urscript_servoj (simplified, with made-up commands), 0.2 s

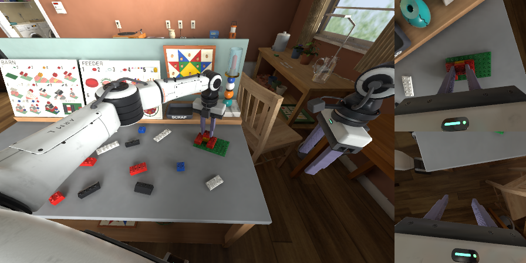R joints 106 44 -105 93 -79 86 -42, 498 -240 147, 0 0 -100, 100 -2 0, 73. L joints 86 10 -93 45 90 -84 28, 615 118 54, 0 0 -100, -12 -99 0, 30. Torso joints 320. Base. Head 17 44. Camera 149 24 513, 69 21 -69, 30 -95 0
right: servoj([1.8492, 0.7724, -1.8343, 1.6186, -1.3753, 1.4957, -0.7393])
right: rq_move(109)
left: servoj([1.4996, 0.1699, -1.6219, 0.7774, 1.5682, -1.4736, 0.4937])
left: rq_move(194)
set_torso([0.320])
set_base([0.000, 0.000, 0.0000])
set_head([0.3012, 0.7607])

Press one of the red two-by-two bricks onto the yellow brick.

left: servoj([1.4970, 0.1694, -1.6222, 0.7764, 1.5669, -1.4714, 0.4932])
left: rq_move(255)
set_base([0.000, 0.000, -0.0001])
set_head([0.2997, 0.7607])
